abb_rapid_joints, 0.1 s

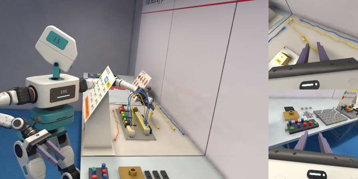R joints 113 86 -119 117 -123 26 36, 576 -357 118, 85 23 -47, 26 -96 0, 44. L joints 115 82 -118 91 -134 91 96, 421 712 92, 5 74 -68, 100 -6 0, 32. Torso joints 294. Base. Camera 1382 -992 752, -54 80 -25, 80 58 11
T_ROB_R: MoveAbsJ [112.5,86.3,-118.9,116.6,-122.9,25.7,35.6], vmax, fine, tool0;
T_ROB_R: g_MoveTo 43.6;
T_ROB_L: MoveAbsJ [114.7,81.8,-118.1,91.0,-134.0,90.8,96.0], vmax, fine, tool0;
T_ROB_L: g_MoveTo 31.6;
Set_torso [293.8];
Set_base [0.0,0.0,0.0];

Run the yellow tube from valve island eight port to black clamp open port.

T_ROB_R: MoveAbsJ [112.7,86.3,-118.9,116.6,-122.6,25.9,35.4], vmax, fine, tool0;
T_ROB_L: MoveAbsJ [114.4,78.9,-124.1,84.4,-134.7,90.5,102.8], vmax, fine, tool0;
Set_torso [292.6];
Set_base [0.0,0.1,0.0];
